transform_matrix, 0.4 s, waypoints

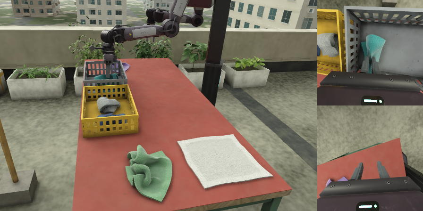R 424 -209 962, 3 -8 -100, -96 -29 -1, 42. L 435 515 908, -1 17 -99, 51 -85 -15, 7. Base. Camera -169 1646 1391, 23 -86 -47, -96 -28 5
right matrix: 0.288 -0.957 0.031 0.424 -0.954 -0.290 -0.081 -0.209 0.087 -0.006 -0.996 0.962; gripper: 0.042
left matrix: 0.863 0.506 -0.007 0.435 0.499 -0.849 0.171 0.515 0.080 -0.151 -0.985 0.908; gripper: 0.007
base: 0.000 0.000 0.000

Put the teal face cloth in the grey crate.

right matrix: 0.288 -0.957 0.031 0.425 -0.954 -0.290 -0.080 -0.209 0.086 -0.007 -0.996 0.962
left matrix: 0.871 0.487 -0.072 0.462 0.485 -0.825 0.290 0.473 0.082 -0.288 -0.954 0.873; gripper: 0.004
